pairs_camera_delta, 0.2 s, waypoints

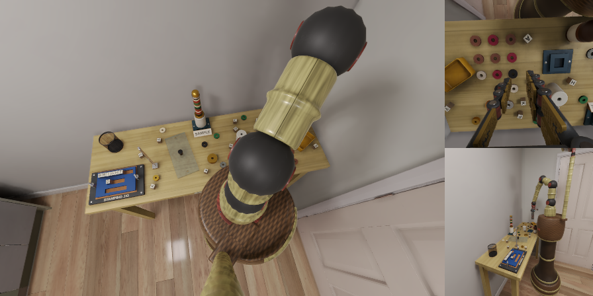R 279 -58 971, -2 43 90, -98 17 -11, 29. Camera 1068, 0 -43 -90

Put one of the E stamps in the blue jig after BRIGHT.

position x=+58 y=-2 z=+18 rotation rx=-0.1 ry=-2.2 rz=-6.2
